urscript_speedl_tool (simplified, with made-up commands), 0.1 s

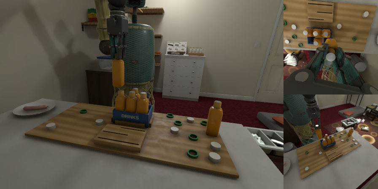R -108 42 693, -1 100 0, -90 0 44, 24. Camera 373, 1 32 95, 100 -3 0

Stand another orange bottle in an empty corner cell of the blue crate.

speedl(in_tool([-0.047, -0.064, 0.185, -0.01, 0.00, 0.08]), a=5)
rq_move(255)
